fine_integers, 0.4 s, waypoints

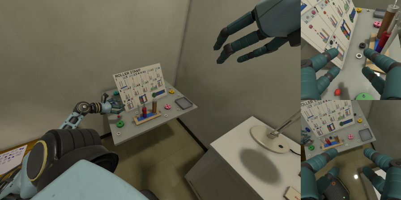R 448 76 532, 42 50 -76, 76 -65 0, 42, tips 19 -29 131, 19 29 131, -19 29 131, -19 -28 131. L 351 523 133, 88 -9 -47, -10 -99 1, 40, tips 19 28 131, 19 -28 131, -19 -28 131, -19 28 131. Base. Head 40 41. Camera 116 56 606, 57 49 -66, 65 -76 0
44765,7573,53198,-24479,-11275,-9109,4185,1858,-2912,13111,1857,2893,13125,-1857,2888,13130,-1857,-2850,13099,35100,52337,13262,26376,-1312,15895,4024,1857,2818,13121,1857,-2826,13105,-1857,-2828,13071,-1857,2815,13080,0,0,0,7060,7202

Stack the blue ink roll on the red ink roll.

44719,7546,53223,-24481,-11277,-9114,4180,1858,-2913,13108,1857,2898,13120,-1857,2800,13050,-1857,-2879,13104,36953,66237,10220,28579,3907,15443,4052,1857,2828,13122,1857,-2822,13106,-1857,-2765,13075,-1857,2829,13077,2,14,1,7051,7205
